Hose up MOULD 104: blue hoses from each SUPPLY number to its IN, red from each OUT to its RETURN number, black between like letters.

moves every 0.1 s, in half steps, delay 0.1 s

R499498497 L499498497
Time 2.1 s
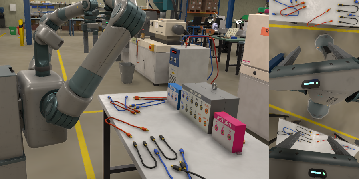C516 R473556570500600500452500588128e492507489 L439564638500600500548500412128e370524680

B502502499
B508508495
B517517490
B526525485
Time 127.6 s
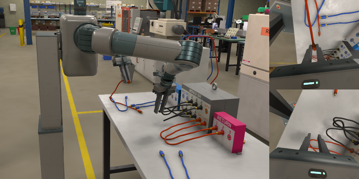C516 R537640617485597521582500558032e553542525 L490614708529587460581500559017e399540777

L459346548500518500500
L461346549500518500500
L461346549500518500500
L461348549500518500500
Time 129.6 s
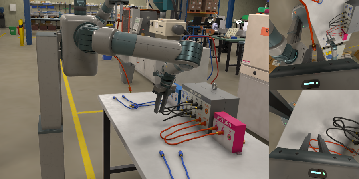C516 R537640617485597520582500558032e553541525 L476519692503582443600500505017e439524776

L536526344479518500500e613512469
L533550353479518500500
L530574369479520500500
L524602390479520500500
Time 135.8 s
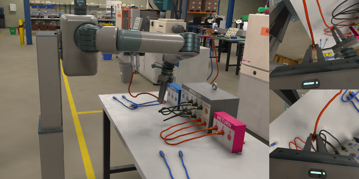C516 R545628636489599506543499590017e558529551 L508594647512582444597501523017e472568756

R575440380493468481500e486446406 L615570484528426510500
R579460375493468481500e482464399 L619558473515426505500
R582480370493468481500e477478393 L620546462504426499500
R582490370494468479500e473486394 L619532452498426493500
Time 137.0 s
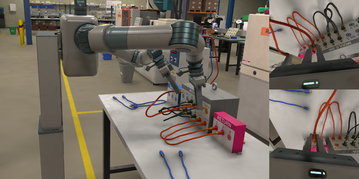C516 R588620572522597504488499599017e539524496 L570614623556583498503500600017e511576701

R571604458503474482500e497560489 L587576488500450500500e535470410
R563622485502480486500e517568522 L577590500499462502500e514502425
R558628507e533570549 L566596511498476501500
R556620516e536570561 L558592517
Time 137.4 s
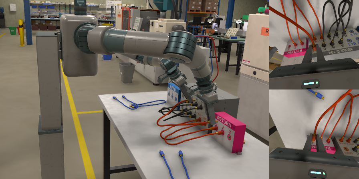C516 R601638564531595509473499596017e540534497 L585627620554583515474499597017e515573687

R550596521e534560562 L549576519
R544570519e527546556 L539554516
R530542517e520532544 L526534510
R521520513501500498500e512520529 L517516507
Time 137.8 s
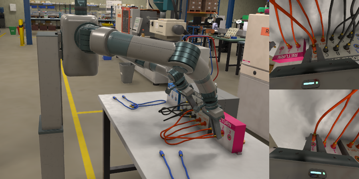C516 R611655566532594509472500596017e545543506 L594640623554583516471500596017e514577684

Re508510517
L501500502
hold
hold
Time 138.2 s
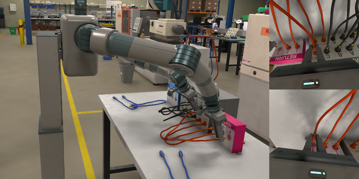C516 R613656567532594510472500596017e545544507 L596641623554583516471500596017e514577684

hold
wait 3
R496496505 L496496505
L496496507
R494496505
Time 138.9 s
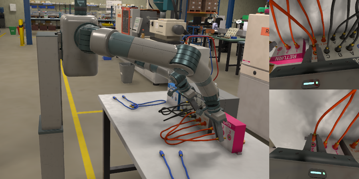C516 R613656568532594510472500596017e546544508 L596641623554583516471500596017e514577684

hold
L496498501
hold
hold
R511496505 L511498505499500502500
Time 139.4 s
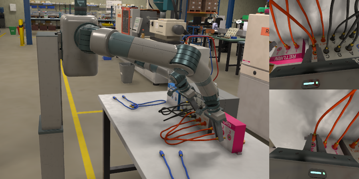C516 R612656568532594510472500596017e546544508 L596641623554583516471500596017e514577684

R522496509500498500500 L522496509
R528498512 L528496510
R522498509 L524496509
R519498508 L521496508
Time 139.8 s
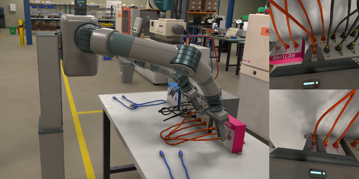C516 R617656569532594510471500596017e547544511 L601641625553583516471500596017e515576683

R515496506 L515496506
R509496505 L509496505
hold
hold
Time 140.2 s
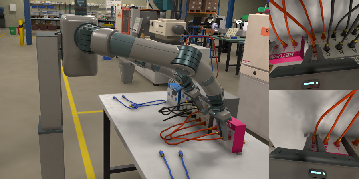C516 R619656570532594510471500596017e548545513 L603641625553583516471500596017e515575682

hold
R515496506 L515498506
R530496511 L528498510
R544496515 L544498515
R551498517 L551498517501502498500
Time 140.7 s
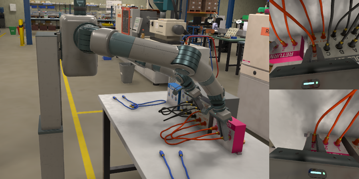C516 R620656571530595509471500596017e549546515 L604641626552584516471500596017e516574680

R553498518 L552500515
L548500514
R526498510 L527498508
R509498505 L512498503
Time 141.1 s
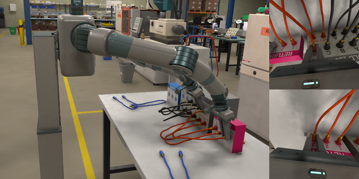C516 R622656571529595509471500596017e550548519 L605641626550585516471499596017e516574677

R498498501 L500498500
R490496499e494486479 L492498500
L492498500
R493496502
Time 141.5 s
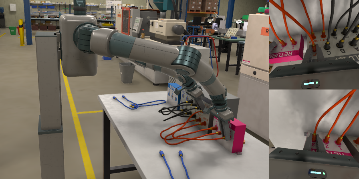C516 R622656571531595509471500596017e549545515 L605641626552584516471500596017e516575681

hold
hold
R493496502
hold
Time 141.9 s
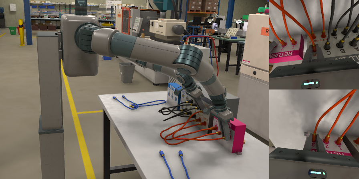C516 R622656571532594510471500596017e549545515 L605641626553583516471500596017e515575681

R493496502500500500515 L494498500500500500515
R498496501 L496498501
R499490502 L498492501
R502482501 L499482502
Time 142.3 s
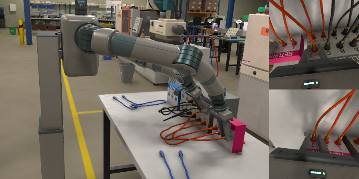C516 R621656571532594510471500596032e549545515 L605641626553583516471500596032e515575681

R494468500499502502500 L489466501499502502500
R484450497499508504500 L470452497499506502500
R467444490497520510500 L437450496498516506500
R446454484497538516500 L400460493498528508500
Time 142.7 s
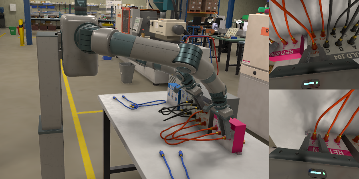C516 R621651570530595509474500597032e548540513 L603636626553584515473500596032e516572686

R430470477497556524500 L368478494499538512500
R421486472499568531500 L350496493497544516500
R417494471502574534500e502494501 L340510492499548518500
R415502469506576535500 L338516492501552519500e470508579
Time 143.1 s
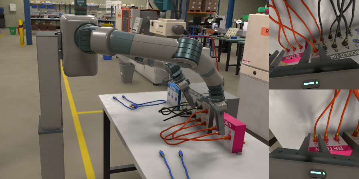C516 R607646566515599499513499599032e547537511 L578632624548588501499500600032e511574702

R413506468509576534500 L336518491503552518500e471504569
R414508466513576533500 L336516491503552518500e472502559
R413514468516576532500 L331520492505552518500e475506549
R413518468521578529500 L333520492505552518500e480504540
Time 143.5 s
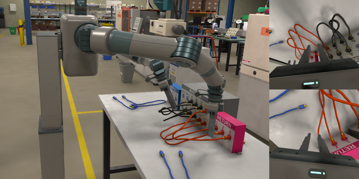C516 R593648560496600504556499583032e544537504 L550635622538592489529499596032e507575713

R413522470524578526497 L333518492507552519500
R415526471527576522500 L335518493508552517500
R413528468530576519500 L338518492509550517500
R415528469531576515500 L342518493510550515500
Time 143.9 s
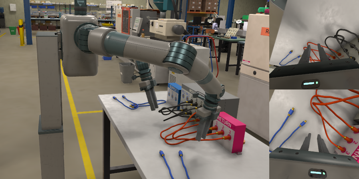C516 R580652555488597520584499554029e534542489 L526638621527595484554499584032e504576717

R415528469532576512500 L362514493509542513500e501508488
R419526472533574508500 L395510496507534511500e504504487
R430522475530564505500 L432506497504522507500e505500489
R447516482522548502500 L465504500
